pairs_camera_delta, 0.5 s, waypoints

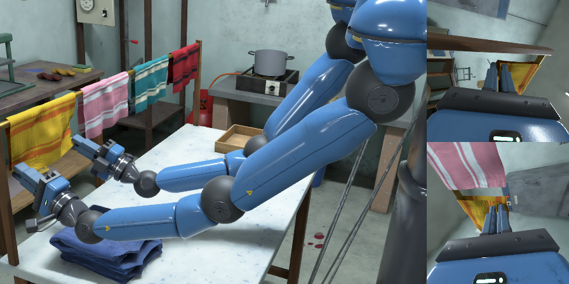R -368 -1 1273, -86 -51 0, -46 77 43, 6. L -451 69 1110, -81 -55 22, 38 -77 -51, 10. Base. Camera 759, 5 -92 -39

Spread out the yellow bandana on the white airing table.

R: position x=-1 y=+6 z=+2 rotation rx=+0.0 ry=-0.1 rz=+0.1 grip=-5 | L: position x=-1 y=+6 z=+3 rotation rx=+0.0 ry=+0.1 rz=-0.3 grip=-5 | base forward=+0 left=+0 turn_left=+0.0
